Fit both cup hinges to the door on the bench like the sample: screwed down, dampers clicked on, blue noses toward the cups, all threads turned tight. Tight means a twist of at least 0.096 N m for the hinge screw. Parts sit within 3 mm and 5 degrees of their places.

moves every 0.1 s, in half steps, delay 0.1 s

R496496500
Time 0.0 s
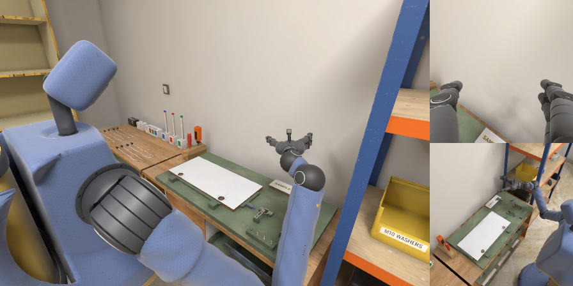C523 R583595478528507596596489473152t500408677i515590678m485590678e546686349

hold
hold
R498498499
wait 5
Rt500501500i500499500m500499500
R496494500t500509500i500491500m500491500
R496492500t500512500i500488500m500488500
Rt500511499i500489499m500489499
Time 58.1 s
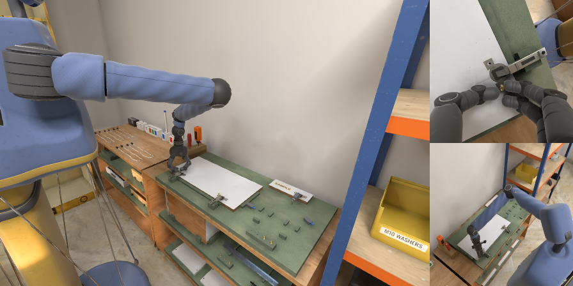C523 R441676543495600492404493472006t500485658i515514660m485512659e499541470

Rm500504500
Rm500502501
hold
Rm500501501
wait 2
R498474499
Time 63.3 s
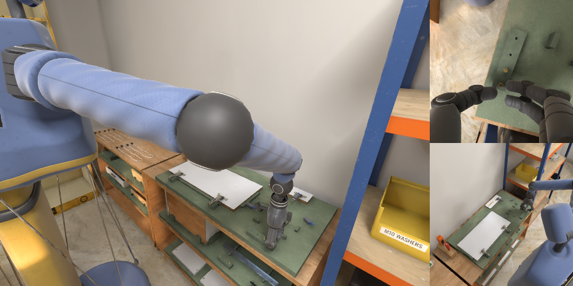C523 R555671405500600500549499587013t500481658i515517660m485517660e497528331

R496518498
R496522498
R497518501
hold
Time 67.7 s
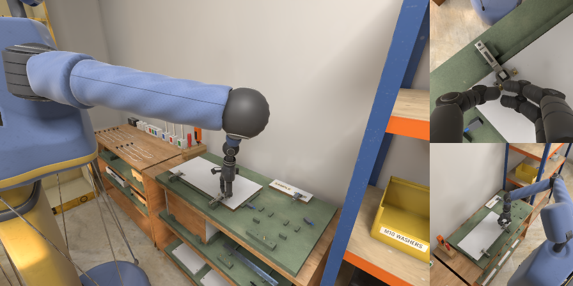C523 R512670475493600506489493599001t500487658i515511660m485509659e513534374

Re499504497
hold
hold
R498498499
hold
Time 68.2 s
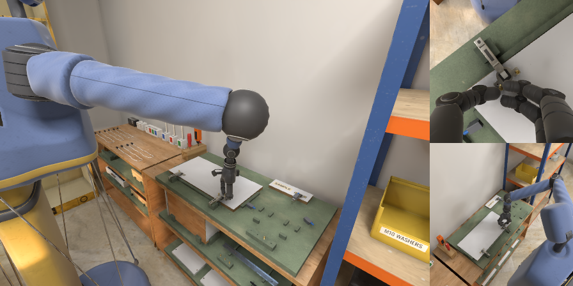C523 R513671475493600506489493599001t500487658i515511660m485509659e513535374

hold
R497496501
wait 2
R499500497
R500504496
R498504495
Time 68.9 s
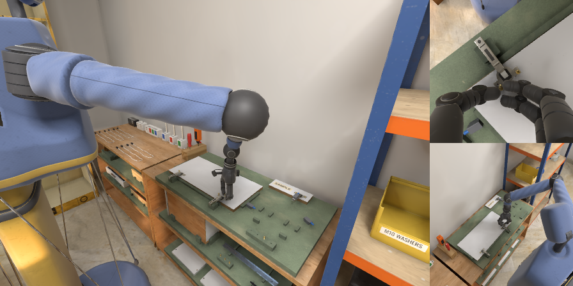C523 R513671475493600506489493599001t500487658i515511660m485509659e513535374

R498504495
R499504497
R500506500
R501506503
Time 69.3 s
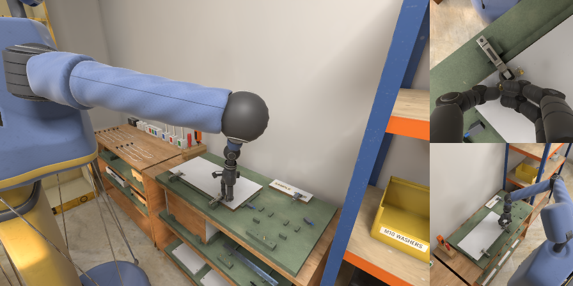C523 R513673474493600506489493599001t500487658i515511660m485509659e513536373

R501504503
R500504500500500500500
R500502500
R498500499
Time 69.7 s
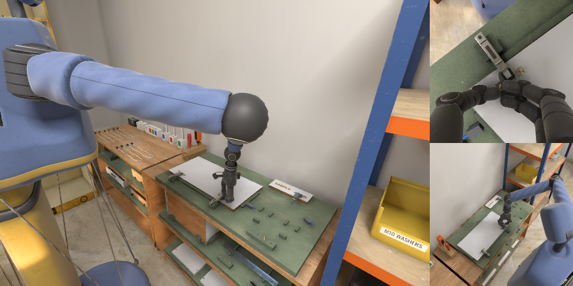C523 R514675474493600506489493599001t500487658i515511660m485509659e513537374

R497498501
hold
R497498501
hold
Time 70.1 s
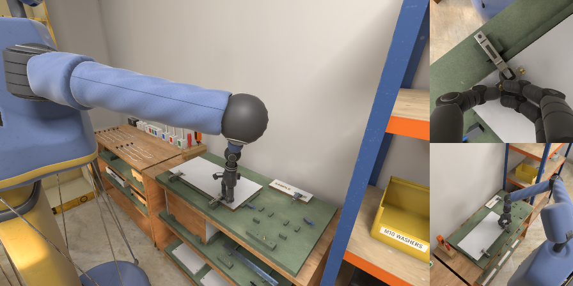C523 R514675474493600506489493599001t500487658i515511660m485509659e513537374

hold
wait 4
Ri500499500
Rt500498500i500502500m500502500
Rt500497500i500503500m500503500
